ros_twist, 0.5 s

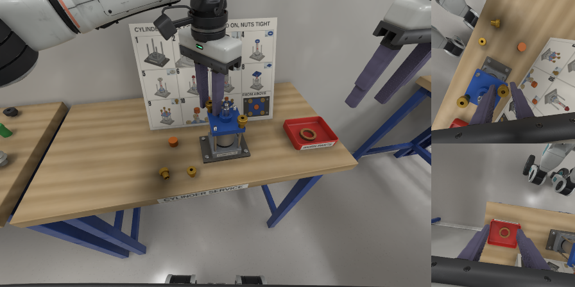R 463 -322 198, 0 0 -100, -19 98 0, 62. L 511 17 137, 0 0 -100, 68 74 0, 33. Base. Head 0 50. Camera 147 1 425, 64 1 -77, 1 -100 0

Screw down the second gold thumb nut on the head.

right_twist: {linear: {x: 0.000, y: 0.000, z: 0.000}, angular: {x: 0.00, y: 0.00, z: 0.00}}
right_gripper: {position: 0.062}
left_twist: {linear: {x: 0.000, y: 0.000, z: 0.012}, angular: {x: 0.00, y: 0.00, z: 1.54}}
left_gripper: {position: 0.033}
cmd_vel: {linear: {x: 0.000, y: 0.000}, angular: {z: 0.000}}
head: {pan: 0.00, tilt: 0.00}
